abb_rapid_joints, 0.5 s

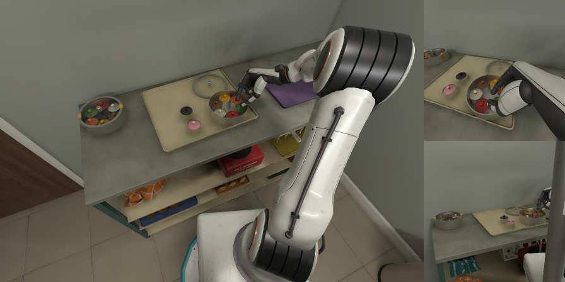R joints 24 30 98 39 71 -87, 635 -24 108, -21 53 -82, 94 35 -1, 5, tips 22 47 176, 23 85 178, 9 62 105, -14 58 92, -30 56 83. Torso joints 461. Camera 13 150 716, 56 -4 -82, -8 -100 0
MoveAbsJ [23.8,30.2,98.3,38.8,71.3,-86.8], vmax, fine, tool0;
g_MoveTo 5.1;
Set_thumb [21.9,47.0,176.2];
Set_index [22.6,85.4,178.0];
Set_middle [9.0,61.5,104.5];
Set_ring [-13.9,57.9,92.2];
Set_little [-30.5,55.9,82.8];
Set_torso [460.9];

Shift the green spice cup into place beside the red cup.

MoveAbsJ [24.5,22.9,110.0,56.4,52.1,-77.7], vmax, fine, tool0;
g_MoveTo 5.2;
Set_thumb [21.7,47.2,176.2];
Set_index [22.1,84.6,177.9];
Set_middle [9.1,61.5,105.2];
Set_ring [-13.9,56.9,94.2];
Set_little [-29.5,55.9,84.8];
